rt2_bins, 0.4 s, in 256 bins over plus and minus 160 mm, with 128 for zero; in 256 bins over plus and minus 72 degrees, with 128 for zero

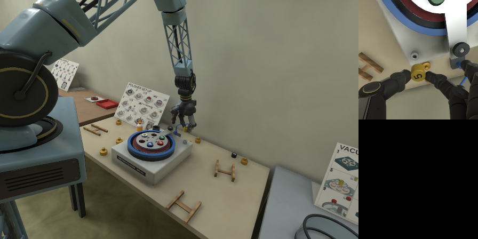R 712 262 187, 23 4 -97, -5 100 3, 25, tips 0 -26 175, 30 94 176, 0 23 177, -30 96 176. Base. Camera 162 -456 630, 52 75 -41, 85 -51 13

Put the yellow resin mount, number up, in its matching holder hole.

0 71 137 141 128 128 99 238 128 128 128 128 128 128 128 128 128 128 128 128 128 128 128
